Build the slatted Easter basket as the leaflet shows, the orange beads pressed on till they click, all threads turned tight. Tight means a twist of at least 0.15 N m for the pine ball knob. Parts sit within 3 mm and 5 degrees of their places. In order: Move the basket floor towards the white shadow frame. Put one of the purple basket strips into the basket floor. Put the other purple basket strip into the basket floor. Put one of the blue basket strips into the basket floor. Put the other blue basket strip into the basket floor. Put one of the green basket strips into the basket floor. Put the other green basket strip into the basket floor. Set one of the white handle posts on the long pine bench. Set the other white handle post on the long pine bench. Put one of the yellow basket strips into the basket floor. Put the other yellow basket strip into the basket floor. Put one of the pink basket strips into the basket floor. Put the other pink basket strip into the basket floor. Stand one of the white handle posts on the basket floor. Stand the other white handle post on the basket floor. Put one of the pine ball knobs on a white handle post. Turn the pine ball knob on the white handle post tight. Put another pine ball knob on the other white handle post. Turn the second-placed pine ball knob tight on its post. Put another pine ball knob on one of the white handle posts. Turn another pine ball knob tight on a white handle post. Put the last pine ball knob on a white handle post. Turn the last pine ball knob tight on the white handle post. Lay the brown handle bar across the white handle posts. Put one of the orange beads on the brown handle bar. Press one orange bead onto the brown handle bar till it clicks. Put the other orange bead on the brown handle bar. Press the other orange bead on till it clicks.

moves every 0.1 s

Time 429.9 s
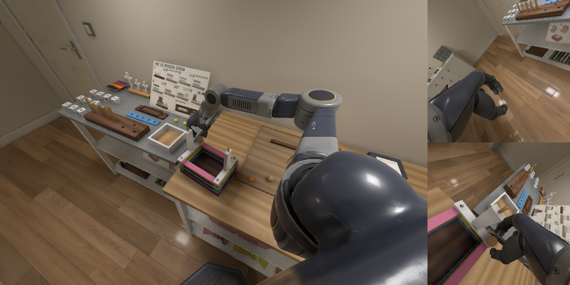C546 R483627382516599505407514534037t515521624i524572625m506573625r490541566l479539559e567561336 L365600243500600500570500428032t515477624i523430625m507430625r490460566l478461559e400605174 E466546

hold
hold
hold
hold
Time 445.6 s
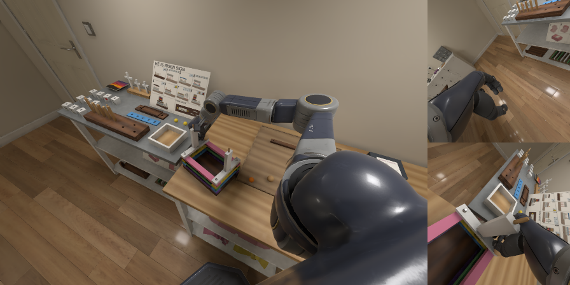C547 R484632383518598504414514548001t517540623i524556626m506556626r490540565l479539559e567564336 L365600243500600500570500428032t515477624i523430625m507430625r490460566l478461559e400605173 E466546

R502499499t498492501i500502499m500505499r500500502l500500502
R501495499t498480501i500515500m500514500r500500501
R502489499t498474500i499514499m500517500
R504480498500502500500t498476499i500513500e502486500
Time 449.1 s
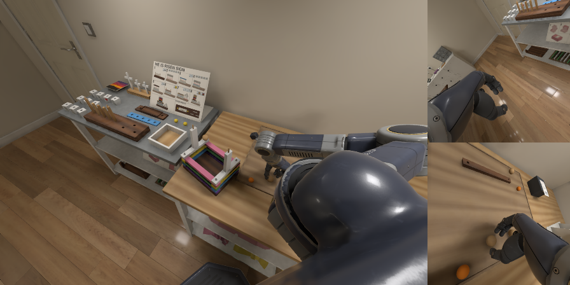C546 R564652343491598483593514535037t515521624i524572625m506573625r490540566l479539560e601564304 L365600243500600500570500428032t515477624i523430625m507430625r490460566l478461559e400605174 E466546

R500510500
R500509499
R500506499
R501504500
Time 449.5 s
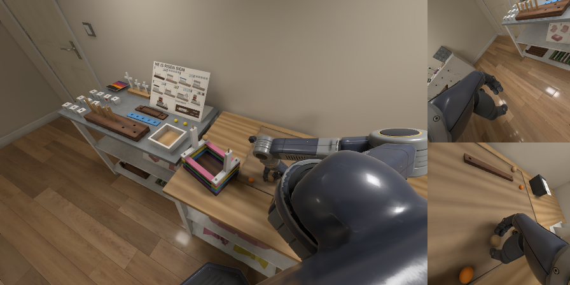C546 R564656344492598483593513535037t515521624i524572625m506573625r490540566l479539560e601567305 L365600243500600500570500428032t515477624i523430625m507430625r490460566l478461559e400605174 E466546

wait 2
Ri500501500
hold
Rt500504500i500496500m500496500
Rt500505500m500495500
Rt500505500i500496500m500495500
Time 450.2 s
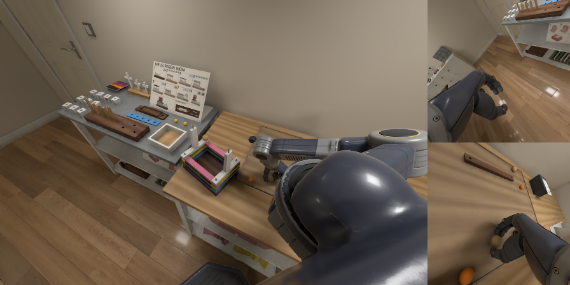C546 R564657344492598483593513535031t515523625i524569625m506569625r490540566l479539560e601567305 L365600243500600500570500428032t515477624i523430625m507430625r490460566l478461559e400605174 E466546

R500500499t500505500i500495500m500495500
Rt500505500m500495500
Rt500500499i500495500m500498500
Rt500504499i499499500m500498499
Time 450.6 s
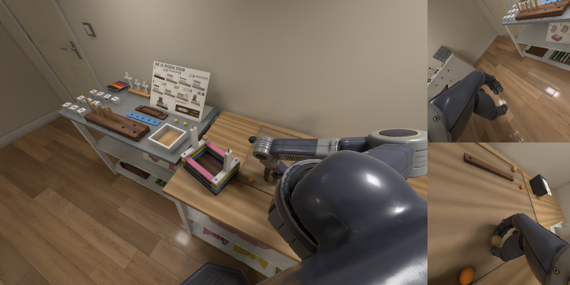C546 R564657344492598483593513535025t515526625i524566626m506566626r490540566l479539560e601567305 L365600243500600500570500428032t515477624i523430625m507430625r490460566l478461559e400605174 E466546

Rt501512497i499497499m500496498r500500497l500501498
Rt502519495i499495498m500493497l501500497
Rt502518495i499493498r500500497l501501497
R500499499i499492498m499491497r500500497l501501497
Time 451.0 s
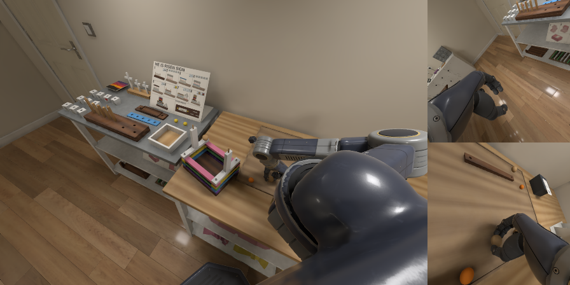C546 R564657344492598483593513535023t515528624i524566625m507566625r490540564l479539557e601567305 L365600243500600500570500428032t515477624i523430625m507430625r490460566l478461559e400605174 E466546

R500494499r500500497
R499486500500498500500r500500497l500500498e501490500
R496473501500492500500m500492497r500500497l500500498e502479499
R492460501500486500500e502471496
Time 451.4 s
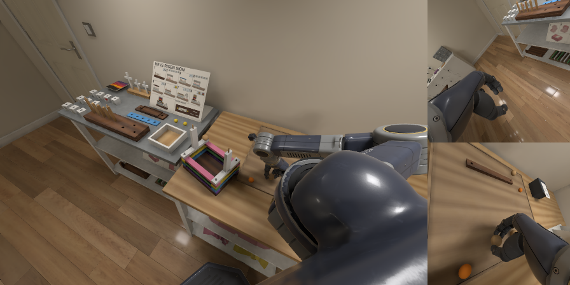C547 R562651344493598483591513540022t515528624i524565625m506565625r490540560l479540554e601562305 L365600243500600500570500428032t515477624i523430625m507430625r490460566l478461559e400605173 E466546

R488452501500481501500r500501497l500501498e502464493
R484449502500476501500e500462491
R482454503500470500500e500466489
R480465503500467500500r499501499l500501499e502474487
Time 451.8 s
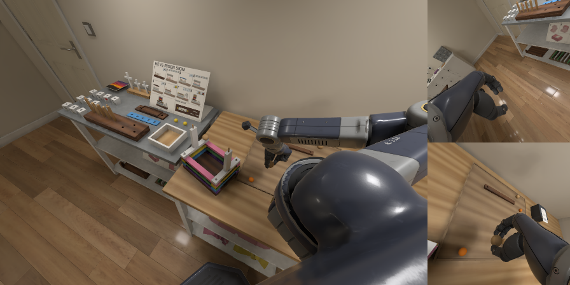C546 R556629345499598482571514570022t515528624i524565625m506565625r490541557l479541552e602546301 L365600243500600500570500428032t515477624i523430625m507430625r490460566l478461559e400605174 E466546

R477477505500463501500e502482488
R475488505500460501500e504496489
R475495504500459501500t501517495r500501499l500500499
R474499505500458501500
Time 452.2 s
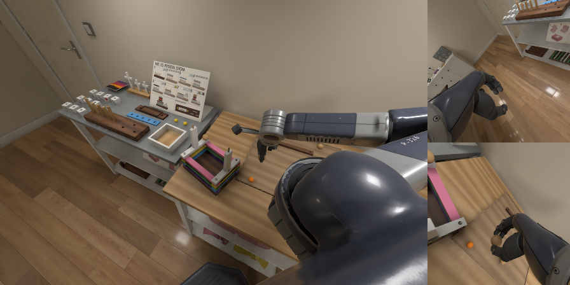C546 R546622348509598484520514597022t515528624i524565625m506565625r490542557l478542551e603542297 L365600243500600500570500428032t515477624i523430625m507430625r490460566l478461559e400605174 E466546

R474501504500457501500
R474502504500458502500e501500497
R475503504500458502500e499498501
R475504504500458501500e497500507
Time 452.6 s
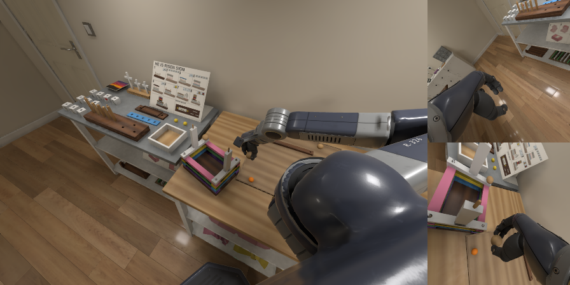C546 R534623350516598492457515589022t515528624i524565625m506565625r490543556l478542551e603542296 L365600243500600500570500428032t515477624i523430625m507430625r490460566l478461559e400605174 E466546

R476503504500459501500
R478503504500463501500
R484505503500472501500
R490507501500481501500
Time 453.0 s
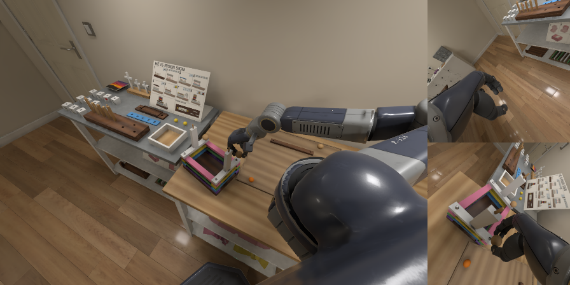C547 R525625352518598501417514554022t515528624i524565625m506565625r490543556l478542551e602546301 L365600243500600500570500428032t515477624i523430625m507430625r490460566l478461559e400605174 E466546

R496507500500490500500
R499506499
R501503499500500500500
hold
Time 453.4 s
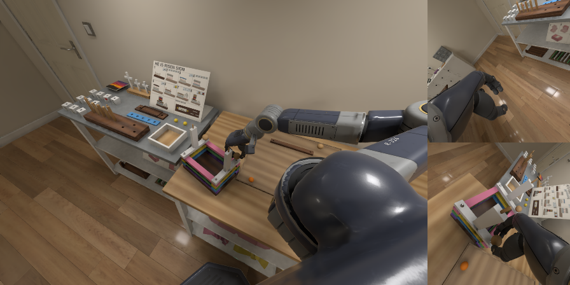C546 R523628353517598502413514546022t515528624i524565625m506565625r490543556l478542551e601549303 L365600243500600500570500428032t515477624i523430625m507430625r490460566l478461559e400605174 E466546

hold
R500500499
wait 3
R501502499e498498502
R502504500
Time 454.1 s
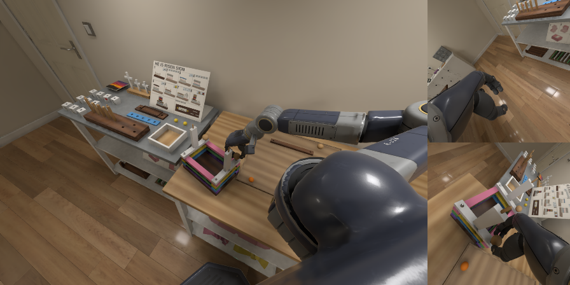C546 R523628353517598502413514547022t515528624i524565625m506565625r490543556l478542551e601549303 L365600243500600500570500428032t515477624i523430625m507430625r490460566l478461559e400605174 E466546

R502506500
R501507500
R500507500
R500505499
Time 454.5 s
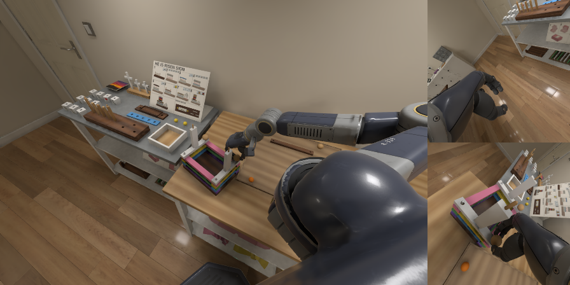C546 R524631353517598502413514547022t515528624i524565625m506565625r490543556l478542551e601551304 L365600243500600500570500428032t515477624i523430625m507430625r490460566l478461559e399605174 E466546

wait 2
Rt501508498i499496499m500496499
Rt501500500i500499500m500499500
R500500498500499500500t500499500i500502500m500502500
R501499498499497500500t500498500i500503500m500503500
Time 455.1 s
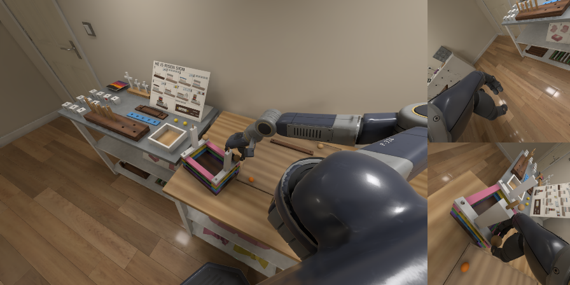C546 R524632353517598502413514546025t514526624i524565625m506566625r490543556l478542551e601551304 L365600243500600500570500428032t515477624i523430625m507430625r490460566l478461559e400605174 E466546

R501499499496487501500
R501499500493475502500e500530504
R501499500491470502500e497542508
R501499499493477502500i500501500
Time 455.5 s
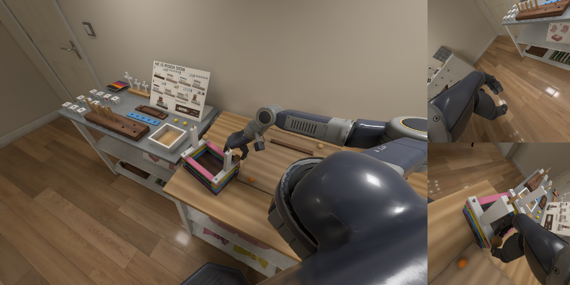C546 R524632353515599498402515516028t514525624i524568625m506568625r490543556l478542551e601562305 L365600243500600500570500428032t515477624i523430625m507430625r490460566l478461559e400605174 E466546

R500500499497490501500m500501500r500498503l500499501
Rt501500500r500498506l501498505
R501499499500500500500r500500505l501499504
Rr500500504l501499503
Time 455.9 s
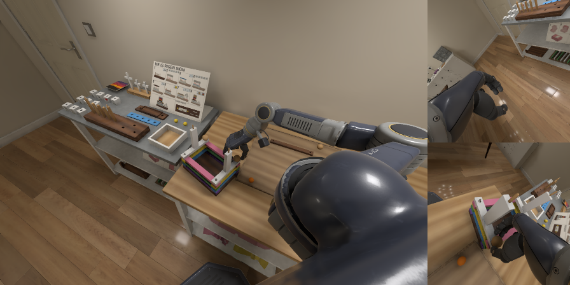C546 R524632353514599496401515506029t515525624i524569625m506569625r490541561l478540554e600565306 L365601243500600500570500428032t515477624i523430625m507430625r490460566l478461559e400605174 E466546

R501499500i500499500m500499500r500499505l500499505
Rt500504500i500495500m500495500
hold
Rt500504500i500495500m500495500
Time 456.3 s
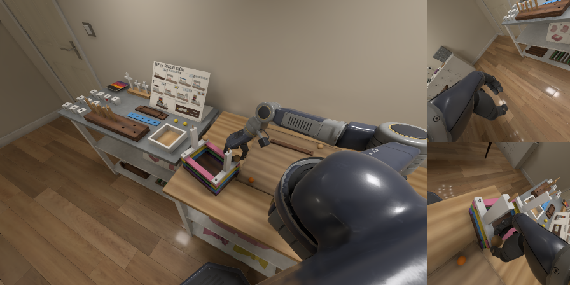C547 R524632353514599496401515506024t515527624i524565625m506566626r490540566l478539559e600565306 L365600243500600500570500428032t515477624i523430625m507430625r490460566l478461559e400605173 E466546

R501499499501501500500t500499500i500495500m500500499
Rt500502499i500499499m500498499
Rt500507498i499498499m500496498r500500499l501500499
R501500499502508499500t501511497i499496498m500494498r500500497l501501497
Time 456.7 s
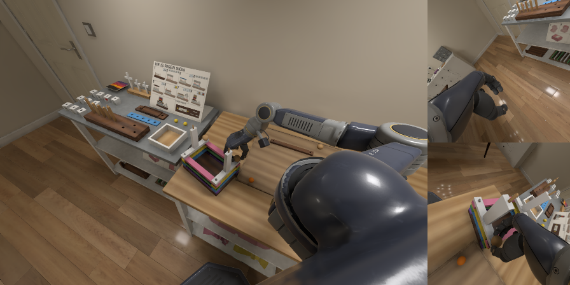C546 R524632353514599497401515507023t515527624i524564625m506566625r490540566l478539559e600565306 L365600243500600500570500428032t515477624i523430625m507430625r490460566l478461559e400605174 E466546

R501500499506521498500t501508498i499496499e505478492
R501499499509528497500t501507499r500500497l501500497e504460493
R500499498509530498500t500507499r500500497l500500498
R500499499506531499500t500508499i499495499m500494498l500500498
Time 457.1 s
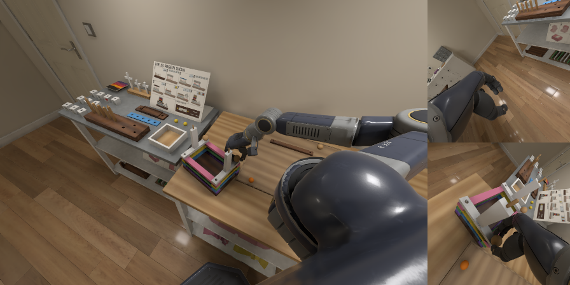C546 R524632353518598502412515545022t515528624i524564625m506566625r490540562l479539556e602553304 L365601243500600500570500428032t515477624i523430625m507430625r490460566l478461559e400605174 E466546

R501500499503532499500t501509498m500493498r500500497l500501498
R501500499501533499500t502510497i499494498l501501498e495500509
R501500500501538500500r500501497l500501498
R501500500501544499500m499492497l500501498
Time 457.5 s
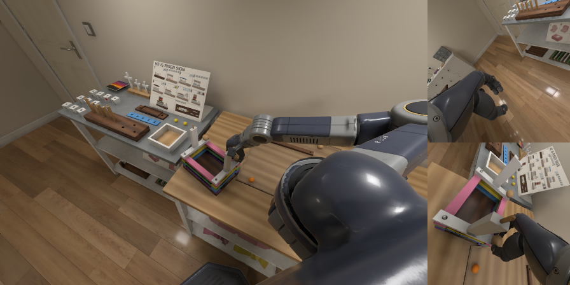C547 R524632353518598495446514583022t515529624i524564625m506567626r490540559l479541553e600552307 L365600243500600500570500428032t515477624i523430625m507430625r490460566l478461559e400605173 E466546

R501499500500548499500t501509498r500501498e481518529
R501500500500552500500
R502500500500556499500e469518536
R502499500500557499500t501508498i499495499r500501499l500501499
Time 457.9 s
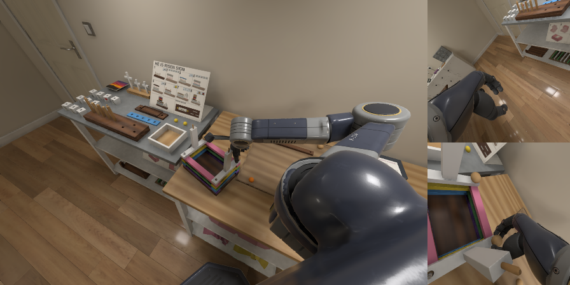C547 R524632353509598484519514597022t515529624i524564625m506566626r490541557l478541552e590560320 L365600243500600500570500428032t515477624i523430625m507430625r490460566l478461559e400605173 E466546

R503500499499557499500t500507499m500493498e466513529
R503500498499557499500t500508498e467489527
R503500497499556499500t500509498i499494499r499501499e468471522
R502500497499556499500m500493497e474474516
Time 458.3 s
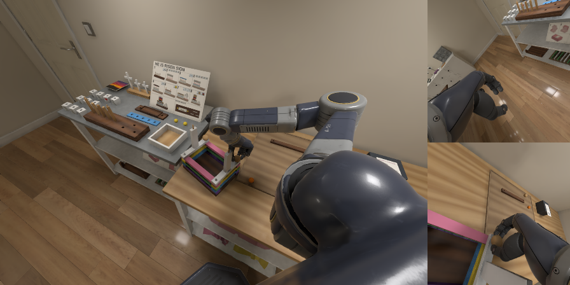C547 R524632353494598482586514548022t516528624i524564625m506566626r490542556l478542551e576557331 L365600243500600500570500428032t515477624i523430625m507430625r490460566l478461559e400605173 E466546

R502499497499548499500e480481510
R501500498500526500500r500501500
hold
hold
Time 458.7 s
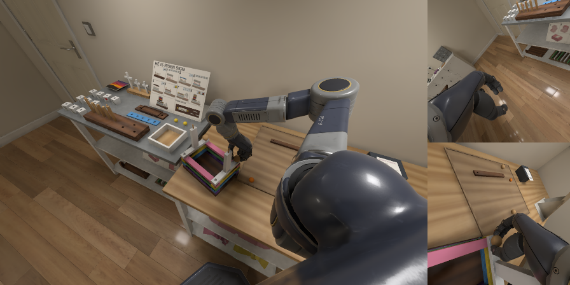C547 R524631353487598486599514506022t515528624i524564625m506566625r490543556l478542551e572553333 L365600243500600500570500428032t515477624i523430625m507430625r490460566l478461559e400605173 E466546

hold
Rt500506499i500497499m500496499
Rt500501500i500499500m500499500
R500499499500499500500t500499500i500501500m500501500
R500499499500495500500t500497500i500503500m500503500
R499500499500478500500t500497500i500503500e500490499
